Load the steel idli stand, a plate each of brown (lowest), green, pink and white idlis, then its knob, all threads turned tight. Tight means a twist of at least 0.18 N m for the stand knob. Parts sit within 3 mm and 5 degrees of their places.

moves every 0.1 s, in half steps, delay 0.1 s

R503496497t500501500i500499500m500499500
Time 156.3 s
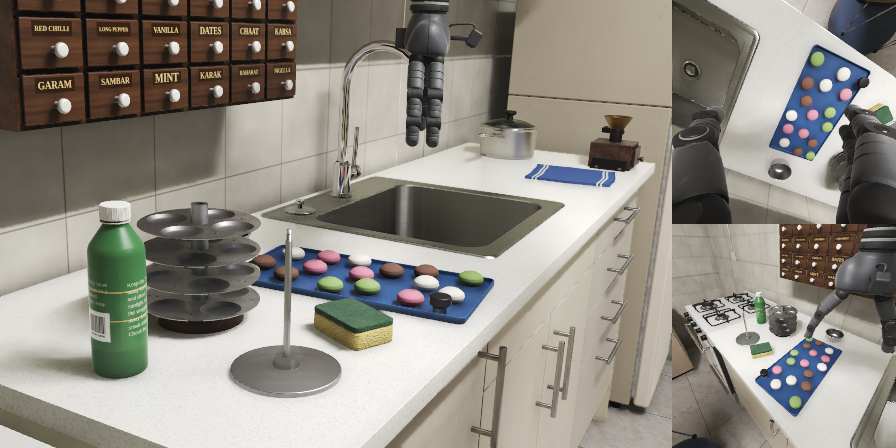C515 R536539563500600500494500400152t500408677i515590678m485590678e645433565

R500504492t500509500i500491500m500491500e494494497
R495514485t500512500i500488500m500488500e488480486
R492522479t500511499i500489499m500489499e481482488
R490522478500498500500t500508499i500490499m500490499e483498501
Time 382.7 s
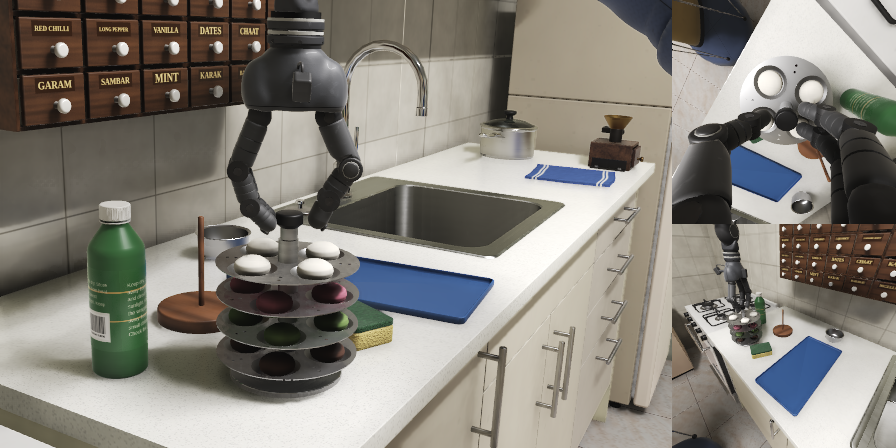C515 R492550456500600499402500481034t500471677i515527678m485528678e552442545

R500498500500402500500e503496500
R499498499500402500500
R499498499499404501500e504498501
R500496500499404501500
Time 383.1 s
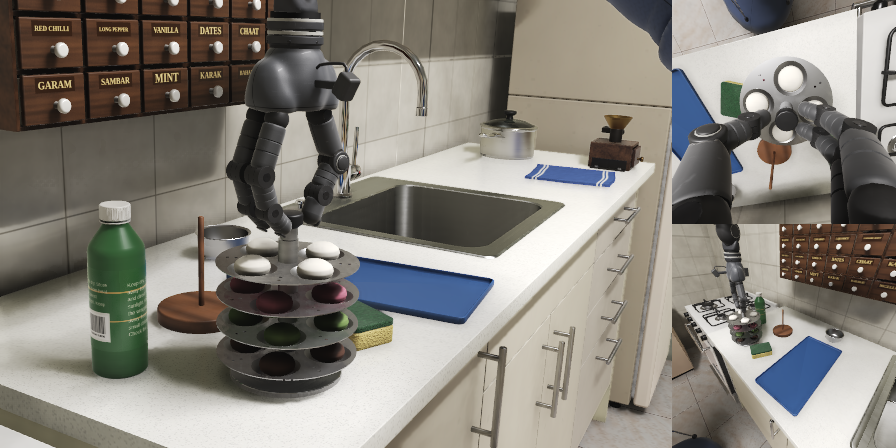C515 R492550457501600499437500423034t500471677i515527678m485528678e553440544

R501496499500402500500e504498501
R500496497501400501500
R498496496501400501500e501494496
R498496496499400501500
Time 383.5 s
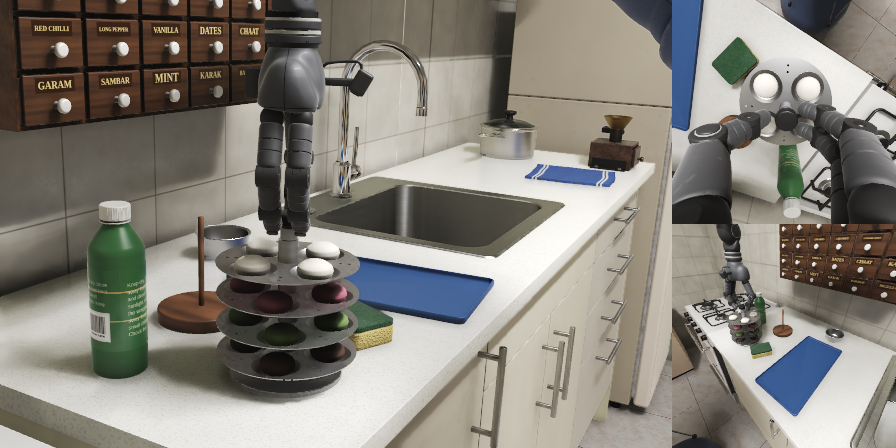C515 R492550457501600499502499400034t500471677i515527678m485528678e554438543

R500498497500398500500e501494499
R500496497500398500500
R500496494500398500500
R500496494499400501500e504492496
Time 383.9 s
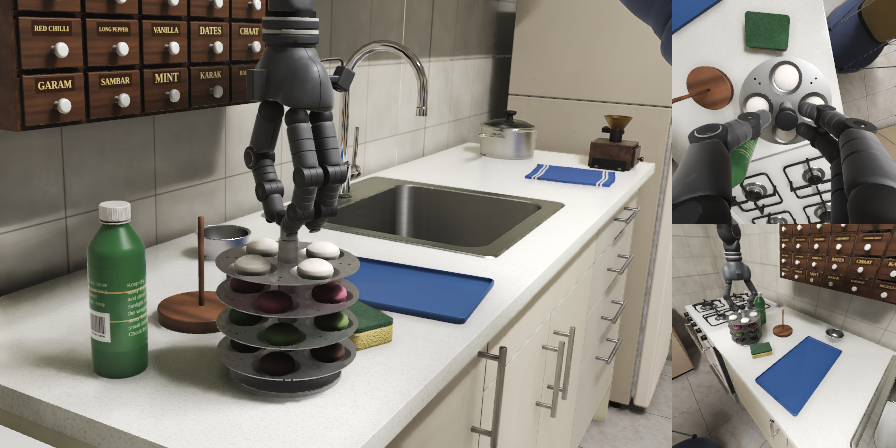C515 R491550457501600499568499427034t500471677i515527678m485528678e554435542

R501496496499400501500
R501496496499398501500e503494497
R503496494501398501500
R503498494501398501500e503492494
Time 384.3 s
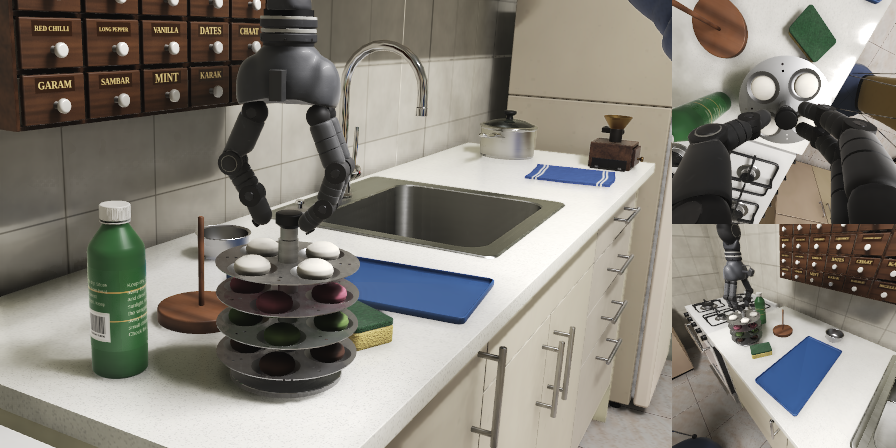C515 R491549456501600499600499492034t500471677i515527678m485528678e555432540

R503496494500398500500
R504496496500398500500e506494500
R504496496499400501500
R506498497499400501500
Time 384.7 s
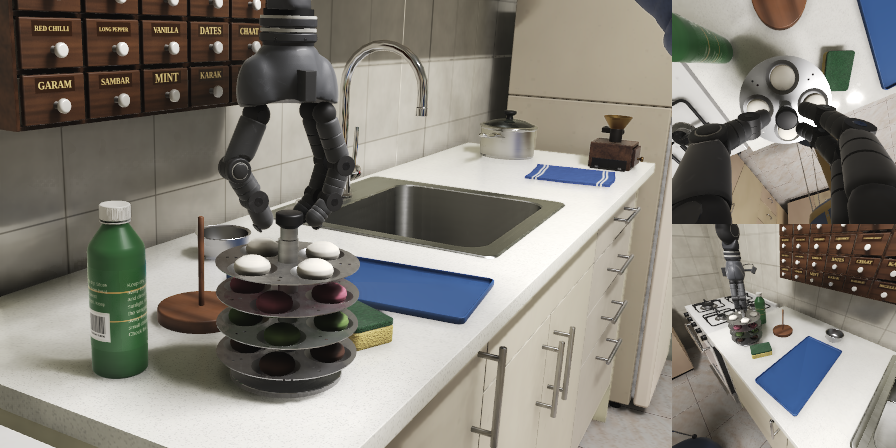C515 R491549456500600500579500561034t500471677i515527678m485528678e556429537

R506496497500400500500e507490495
R506496497500398500500
R506498497500398500500e506492497
R506496497500414500500
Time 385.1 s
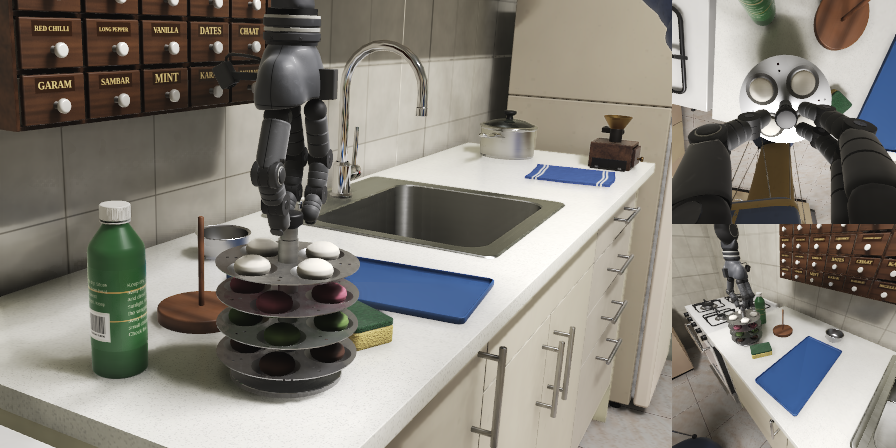C515 R491549455500600500519500598034t500471677i515527678m485528678e558426535

R503496497500452500500
hold
hold
hold
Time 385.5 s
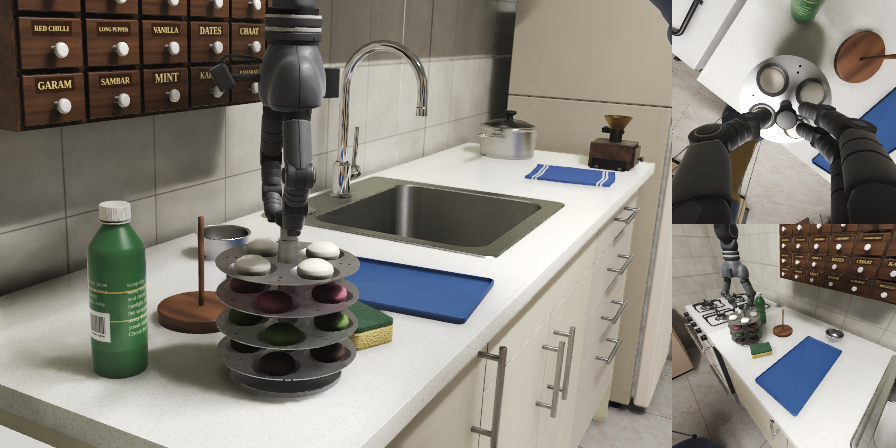C515 R492549455500600500479500598034t500471677i515527678m485528678e559424534

Rt500505500i500495500m500495500
hold
Rt500505500i500495500m500495500
Rt500505500i500495500m500495500
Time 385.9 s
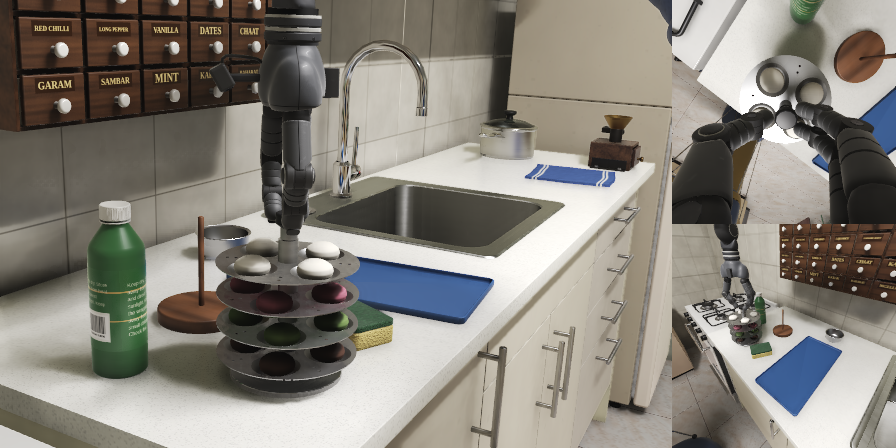C515 R492549455500600500479500598026t500475676i515523678m485524678e559424534

Rt500505500i500495500m500495500
Rt500502499i500498499m500498499
R503498497t500514495i500489496m500489496
Rt500525488i500480492m500481492
R503500497t500530485i500476490m500476490
R504506498e491522516
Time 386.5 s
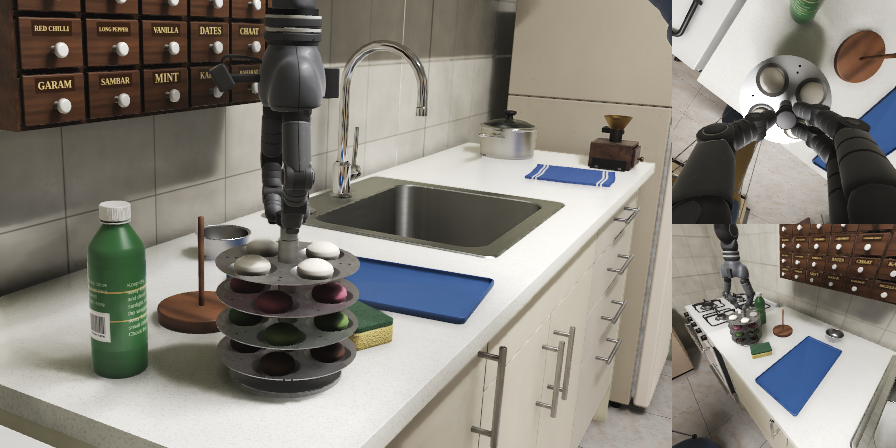C515 R492549455500600500480500598018t500480676i515520678m485520678e559424534

R504510498500514500500i500476490m500476490e480542528
R501510499500548500500e479546529
R501510499500580500500e483536519
R501510499500594500500e487528515
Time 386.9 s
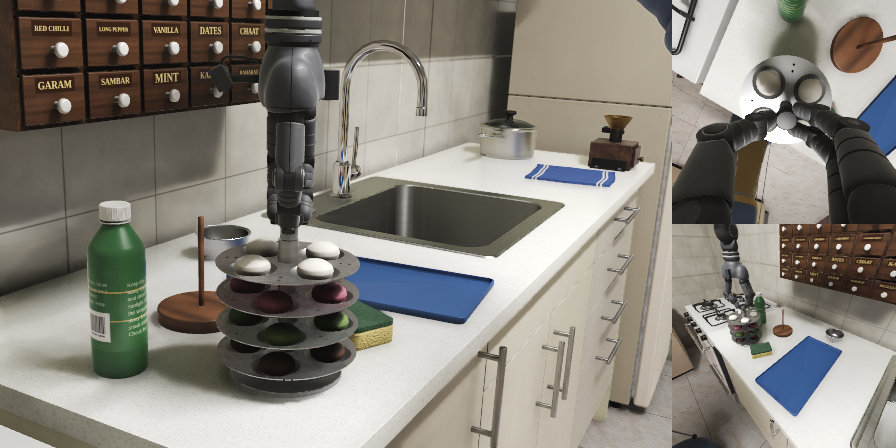C515 R491550455500600500501500600017t500480675i515520677m485520677e556429537

R501510499499596499500e489524512
R500510500499596499500e491524513
R501510501501598499500e489524512
R503510500501598499500e489524512
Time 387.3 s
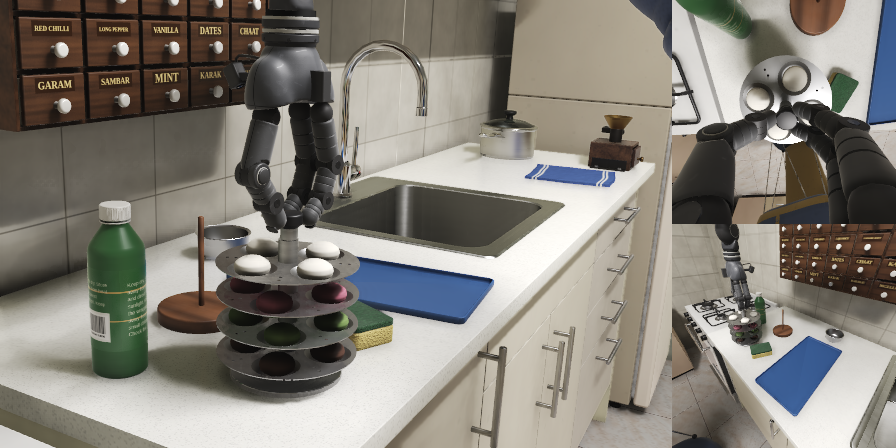C515 R491550455500600499564500577017t500480675i515520677m485520677e555432539

R503510500500596500500e491522513
R503508500500596500500e496514510
R503508500500598500500e499506504
R503508500501596499500e497510506
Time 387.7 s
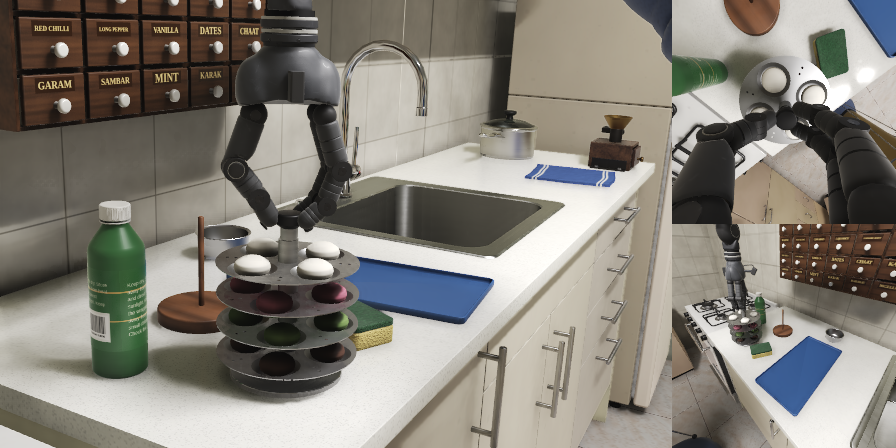C515 R491550456500600499598500518017t500480675i515520677m485520677e554434541

R504508501501596499500e495518512
R504508501500596500500e495522514
R504508501500584500500e495520514
R504508498500548500500
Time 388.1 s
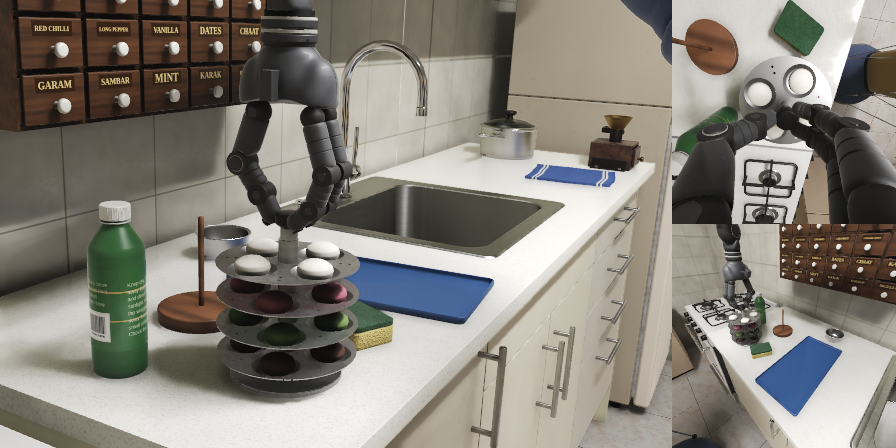C515 R491550457500600499588499452017t500480675i515520677m485520677e554436542

hold
hold
R504508498501538499500
R504508498501578499500e493518510
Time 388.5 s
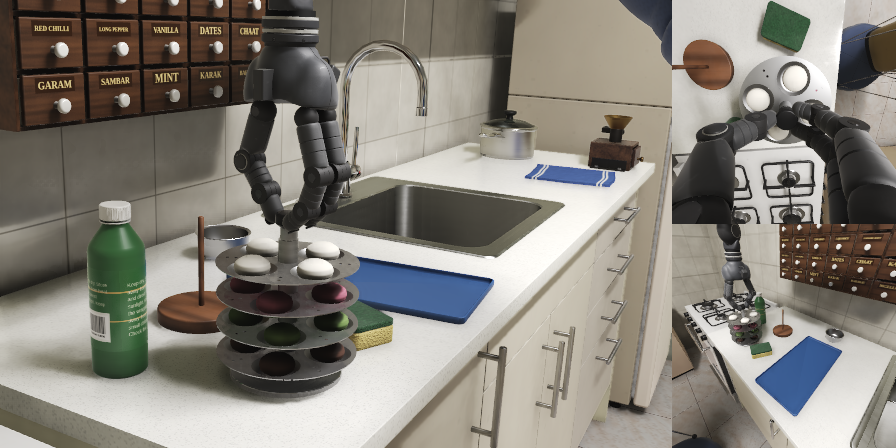C515 R491550457500600499580499440017t500480675i515520677m485520677e554436542

R506508500500596500500e494524513
R506510500500598500500e495524514
R507510498501598499500e493520510
R506508497501598499500e492520509
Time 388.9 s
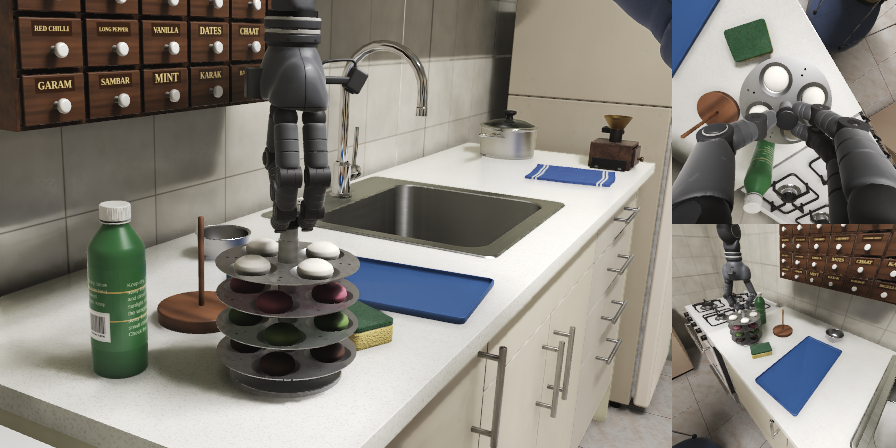C515 R491550457500600499524499403017t500480675i515520677m485520677e554439544

R506510497501598499500e492520512
R506510497501592499500e492520512
R506510497501560499500
hold
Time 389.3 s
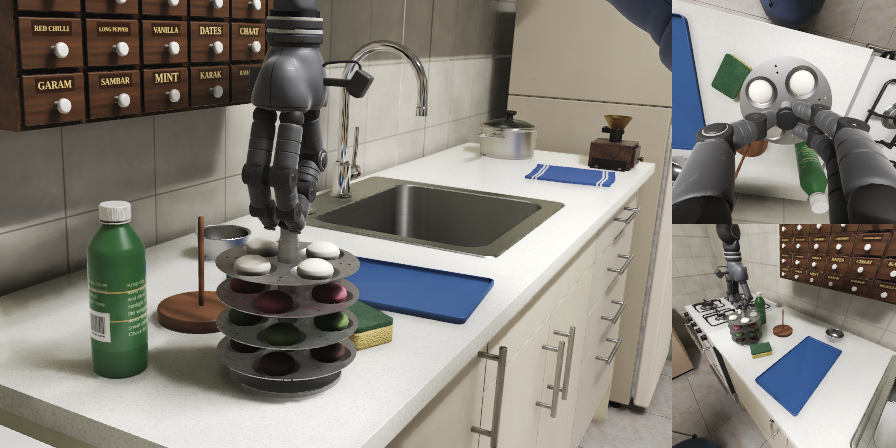C515 R492550457500600499460499408017t500480675i515520677m485520677e553441545

R503508497500504500500
hold
R503510497500506500500
R503510497501534499500e507480490
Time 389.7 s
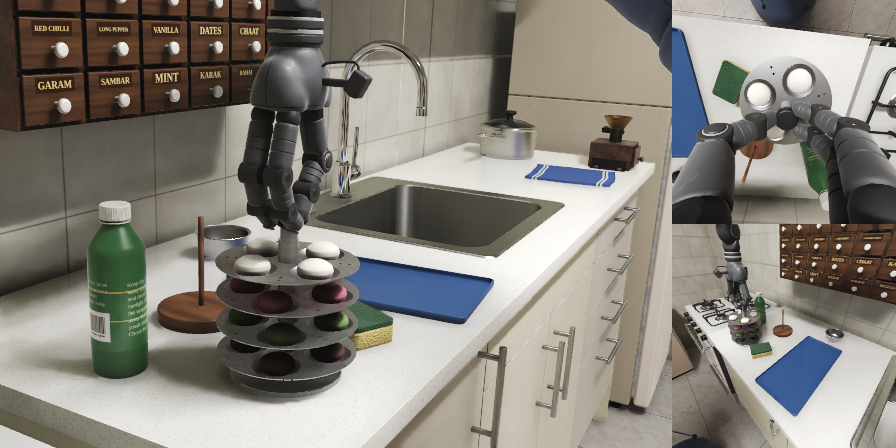C515 R492550457500600499456499410017t500480675i515520677m485520677e553441545

R504508496501566499500
R504510496501584499500
R504510496500586500500
R504508496500586500500e492518509
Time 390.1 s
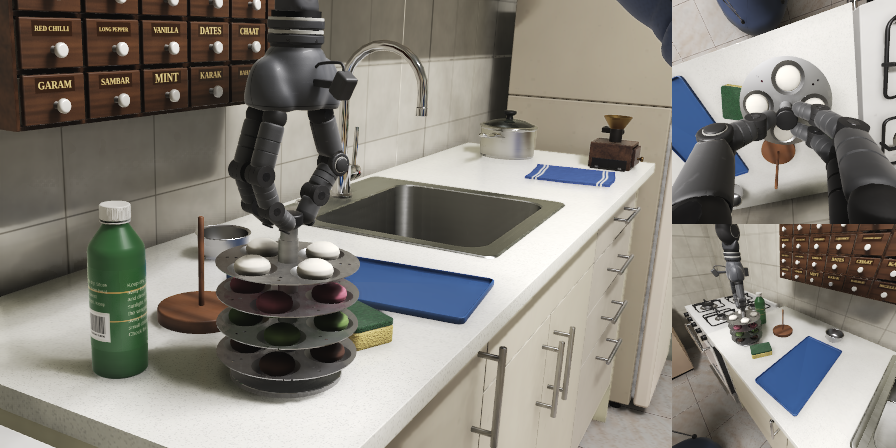C515 R492550457500600499420499439017t500480675i515520677m485520677e554438543

R504510496501586499500e489522509
R504510496501588499500e489520506
R504508496501582499500e492516506
R503510497500552500500
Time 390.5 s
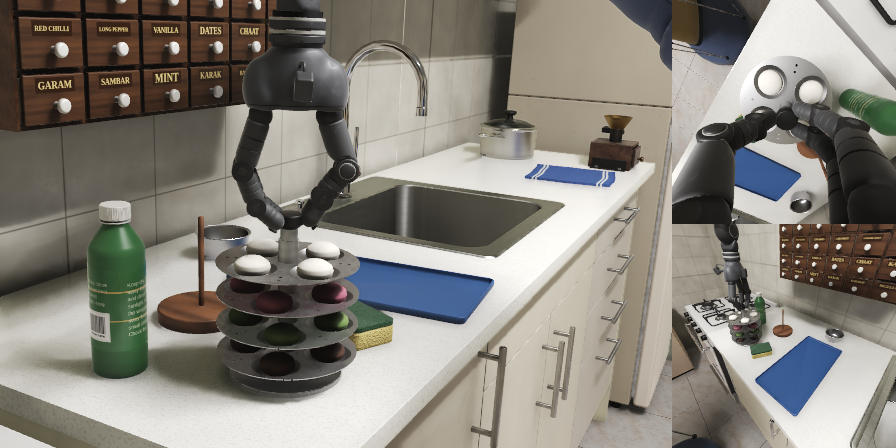C515 R492550456499600500400499496017t500480675i515520677m485520677e553439544

R503510497499522499500
hold
hold
Rt500522490i500482493m500482493
